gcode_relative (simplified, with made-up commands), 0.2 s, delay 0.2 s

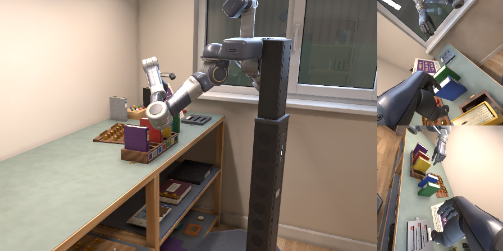R 385 -297 264, 14 0 -99, 46 88 7, 42, tips 15 18 124, 21 75 125, 4 75 125, -12 76 122, -28 78 109. L 426 124 213, 16 -7 -99, -18 98 -10, 26, tips 15 -18 124, 15 -76 126, 7 -44 74, -10 -40 66, -22 -39 60. Base. Camera -614 1542 590, 50 -82 -28, -85 -53 2

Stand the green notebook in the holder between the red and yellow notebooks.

T1 G91 G1 X0.0 Y-0.3 Z-0.1 A0.0 B0.0 C0.0 S42.3
T2 G91 G1 X13.8 Y-42.7 Z-6.0 A1.5 B-0.1 C0.0 S25.8
